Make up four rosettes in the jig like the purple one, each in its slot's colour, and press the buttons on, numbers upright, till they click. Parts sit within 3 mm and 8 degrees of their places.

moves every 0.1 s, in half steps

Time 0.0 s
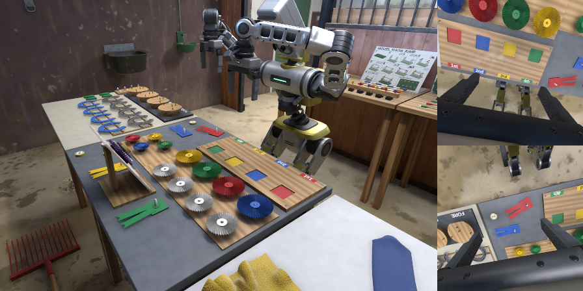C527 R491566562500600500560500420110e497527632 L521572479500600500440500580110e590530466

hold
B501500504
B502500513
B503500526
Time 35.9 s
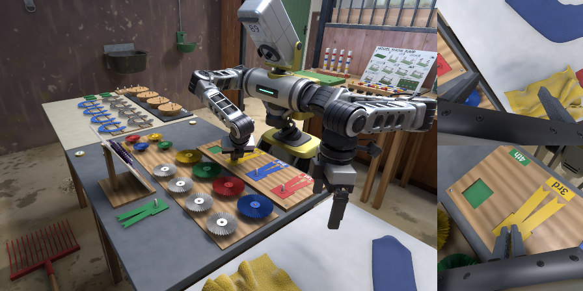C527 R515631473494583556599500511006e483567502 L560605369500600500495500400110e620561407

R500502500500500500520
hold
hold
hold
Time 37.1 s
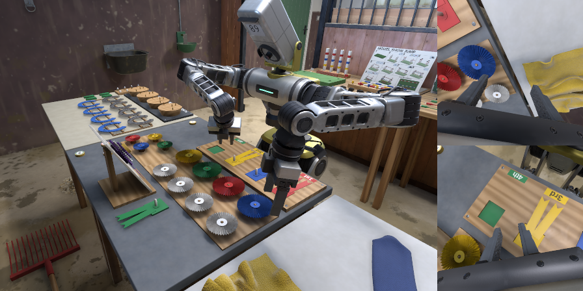C527 R507617480507585552599500486031e472558515 L532608379484599500501500400080e608557404

R446492549489576504500 L371516547500492524490
R444494549489580504500e437482619 L372514545500492522500
R442494548489580506506e451480623 L372514545500492522490
R440494548490578508500e462486625 L372514545498492524500
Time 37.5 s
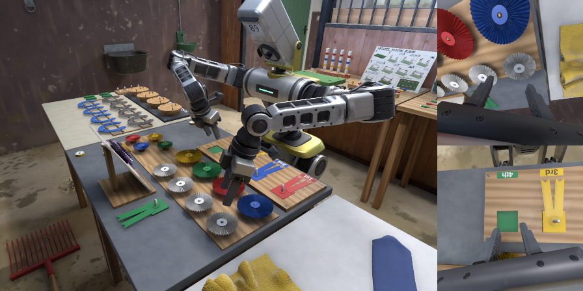C527 R494616492531590530570499429037e458554540 L501612391467594498508500400060e592554403

R440494548492578511500e477488624 L372514545498492524490
R436494547494578511500 L372514545498492524500
R434494547496578511500 L372514543496492524486
R434494547497578514500 L372514543496492522500
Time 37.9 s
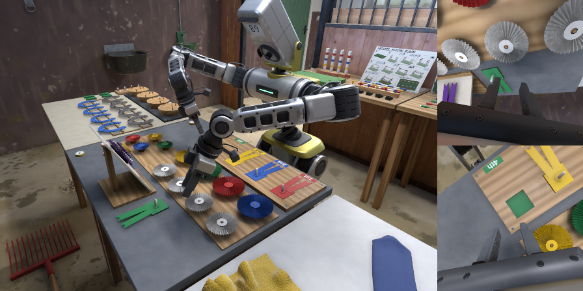C527 R480614502534594506519499402037e455553567 L473616401452588494513500401036e573554406

R434494549499578514505 L381518541496494520500
R434494551502580513500e521500593 L396524536497494516500
R432494550504580513500 L422528526498496512500
R432494550506578513500 L455528514
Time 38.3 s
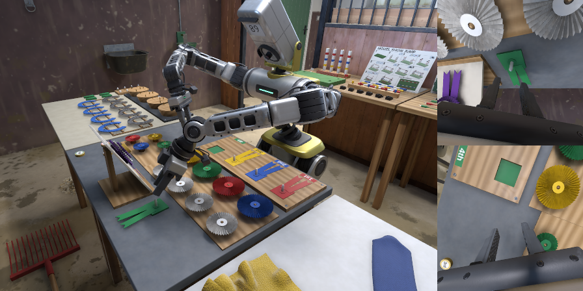C527 R466613513522597489460499408042e459553588 L454621409444583491517501401036e556559412

R433494553508578512500 L481520503
R433494555510578510500 L494508499
R431494556510578510506
R431494556513578508500
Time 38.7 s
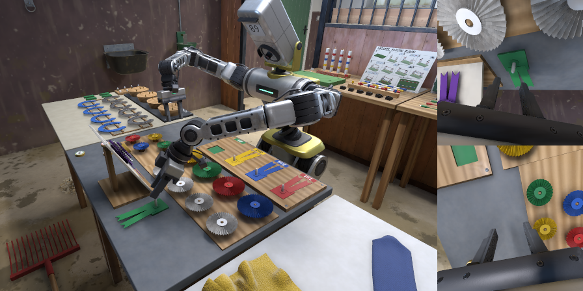C527 R451612525508599487416500446048e464558601 L452623409444582491517500401036e553561413

R434494557513578506500
R434494557513580505500
R439494556514574503500
R444494551512566500500
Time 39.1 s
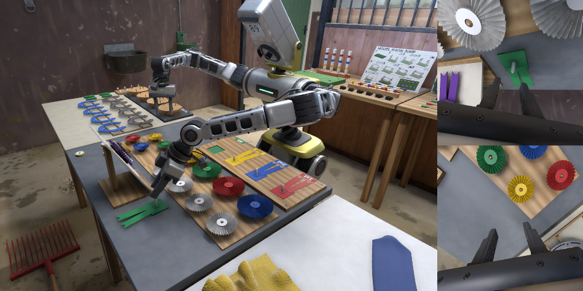C527 R437610537500600495400500499048e466560605 L452623409444582491517500401036e553561413

R456496539510552500500
R473498525508534499500
R485498514504518501500
R495498503502508500500
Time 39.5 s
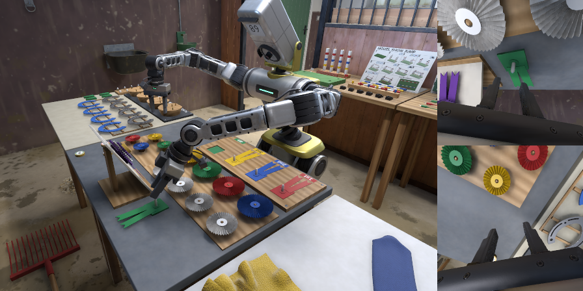C527 R432610542500600499403500522048e466560606 L452623409444582491517500401036e553561413

R500500500
hold
R500500500
L500506500
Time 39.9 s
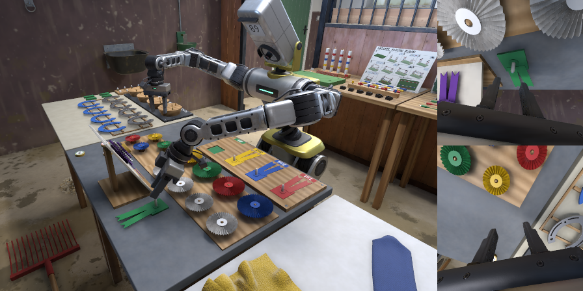C527 R432610542500600500403500523048e466560605 L452623409444582491517500401036e553561413

L500514500
L500526500
L498536500
L498538498
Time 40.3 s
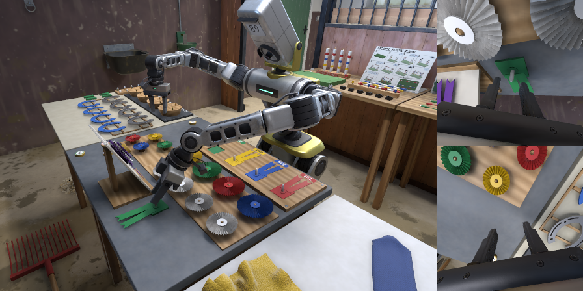C527 R432610542500600500403500523048e466560605 L452628409444582491517500401036e552563413

L498530498
L500520500498500500500
L500512500
L500506500500500500464
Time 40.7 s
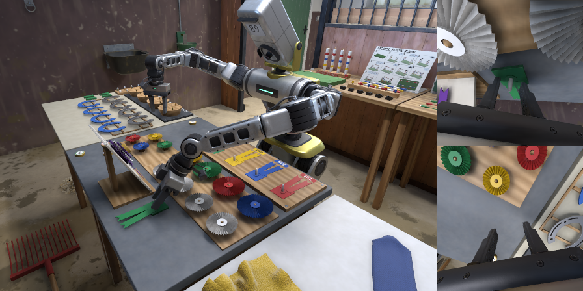C527 R432610542500600500403500522048e466560605 L452633408444582490517499401036e551565413

L500502500
hold
hold
L500492500
L500480500e497482504
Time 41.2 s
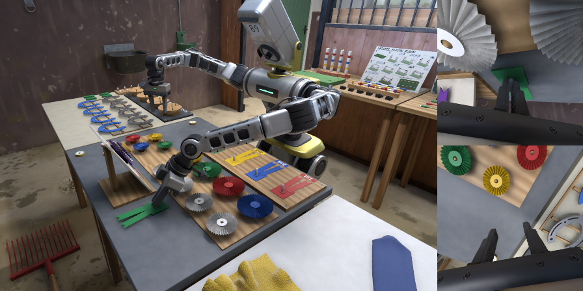C527 R432610542500600500403500522048e466560605 L452633408444582490517500401006e552565413

L502458500e506472501
L508432501
L524424500500508500500
L546438504500526498500
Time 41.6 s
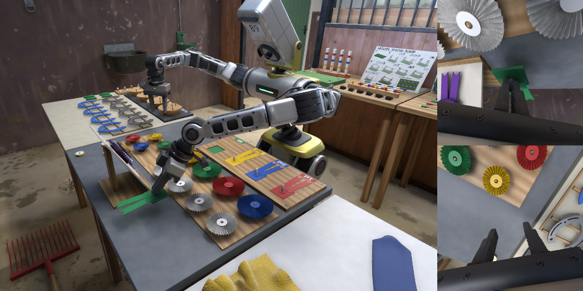C527 R432610542500600500403500522048e466560605 L454620408444582491515499401006e556558412

L554460506500538498500
L552480506500540500500
L544494506500534500500
L534500504500528500500
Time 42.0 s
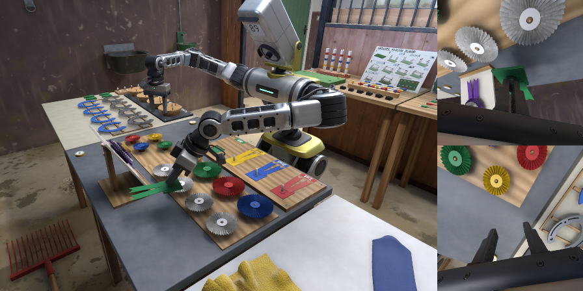C527 R432610542500600500403500522048e466560605 L465614410444582506488499401006e568559406

L540502505500532498500
L553500508502544500500
L573500514502558500500
L590500521500570500500
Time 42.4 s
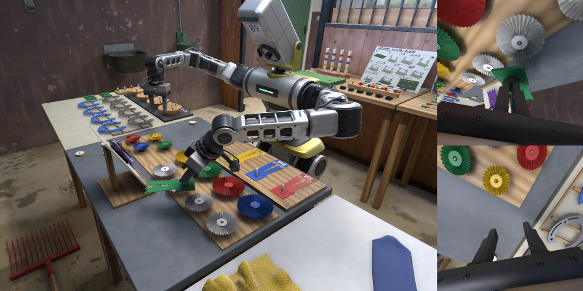C527 R432610542500600500403500522048e466560605 L477615411449582524457500410006e577564403

L598500532500576498500
L598502545500580498500e534510494
L587502559500580500500
L569500576500578500500
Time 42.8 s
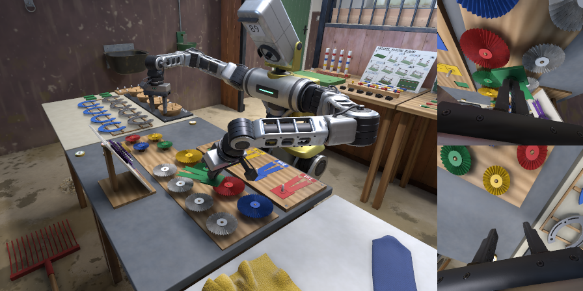C527 R432610542500600500403500522048e466560605 L495615419467583545419500441006e585568401

L545500588500576498500
L517502595500576498500
L498502587498568498500
L490500567498554500500
